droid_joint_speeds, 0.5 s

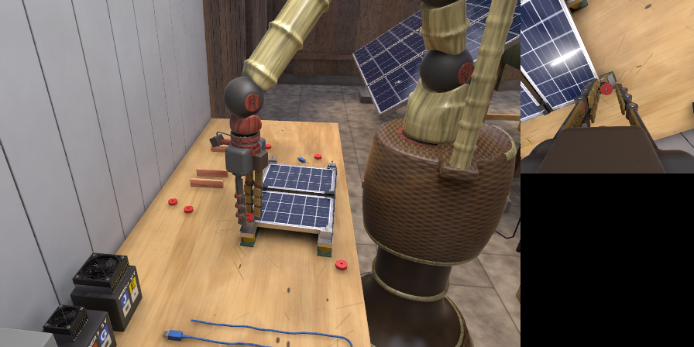R joints -48 21 36 83 0 40 -122, 427 443 86, 0 0 -100, 18 98 0, 35. Torso joints 185. Base. Camera 136 1117 584, 32 -82 -47, -93 -36 -1

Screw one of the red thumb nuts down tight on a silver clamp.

[0.00, 0.00, 0.00, 0.00, 0.00, 0.00, -1.19, 0.89, 0.000, 0.000, 0.000, 0.000]
